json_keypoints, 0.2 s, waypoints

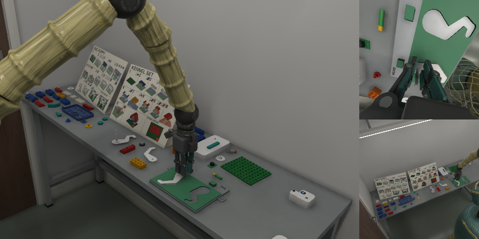R 637 -569 54, -1 0 -100, -95 31 1, 18. Base. Camera -354 -1053 781, 80 41 -43, 47 -88 3
{"arm": {"points": [638.1, -569.0, 174.3, 655.3, -574.6, 54.2, 619.5, -563.1, 54.4]}, "base": [0.0, 0.0, 0.000]}

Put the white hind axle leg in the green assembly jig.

{"arm": {"points": [638.1, -568.7, 188.5, 655.3, -574.4, 68.4, 619.5, -562.8, 68.7]}}
